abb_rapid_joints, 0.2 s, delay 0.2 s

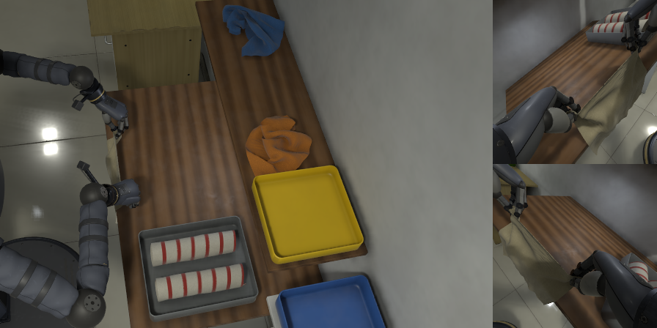R joints 60 33 -87 119 31 -66 74, 442 8 939, -8 19 -98, 93 37 0, 0, tips 14 50 123, 22 56 127, 4 55 126, -12 46 119, -27 49 110. L joints 1 54 -11 120 58 -62 13, 441 256 937, -8 -19 -98, -93 37 1, 0, tips 14 -57 118, 25 -55 126, 3 -52 124, -12 -47 122, -27 -50 109. Torso joints 778. Base. Camera 449 -817 2424, 23 50 -84, 96 -23 12
T_ROB_R: MoveAbsJ [59.9,33.0,-86.7,118.7,31.0,-65.8,74.0], vmax, fine, tool0;
T_ROB_R: g_MoveTo 0.0;
T_ROB_R: Set_thumb [13.8,49.6,123.0];
T_ROB_R: Set_index [21.8,55.5,126.8];
T_ROB_R: Set_middle [4.5,54.5,125.6];
T_ROB_R: Set_ring [-11.6,46.0,119.1];
T_ROB_R: Set_little [-27.3,49.2,109.5];
T_ROB_L: MoveAbsJ [1.2,53.7,-11.2,120.4,58.0,-62.4,12.9], vmax, fine, tool0;
T_ROB_L: g_MoveTo 0.0;
T_ROB_L: Set_thumb [14.1,-57.1,118.0];
T_ROB_L: Set_index [25.5,-54.6,125.9];
T_ROB_L: Set_middle [2.7,-51.8,124.3];
T_ROB_L: Set_ring [-12.5,-47.3,121.7];
T_ROB_L: Set_little [-27.1,-49.6,109.3];
Set_torso [778.3];
Set_base [0.0,0.0,0.0];

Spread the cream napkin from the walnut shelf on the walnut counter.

T_ROB_R: MoveAbsJ [61.5,29.4,-87.4,107.9,36.0,-63.2,71.3], vmax, fine, tool0;
T_ROB_R: Set_thumb [19.4,80.2,104.6];
T_ROB_R: Set_index [19.2,31.8,116.0];
T_ROB_R: Set_middle [4.8,44.5,120.7];
T_ROB_R: Set_ring [-11.6,46.1,119.1];
T_ROB_R: Set_little [-27.3,50.0,109.4];
T_ROB_L: MoveAbsJ [11.3,47.9,-18.3,111.3,53.3,-66.9,13.6], vmax, fine, tool0;
T_ROB_L: g_MoveTo 0.4;
T_ROB_L: Set_thumb [19.0,-73.8,107.8];
T_ROB_L: Set_index [19.1,-34.3,116.8];
T_ROB_L: Set_middle [4.5,-43.7,120.1];
T_ROB_L: Set_ring [-12.5,-47.2,121.7];
T_ROB_L: Set_little [-27.2,-49.5,109.3];
Set_torso [777.0];
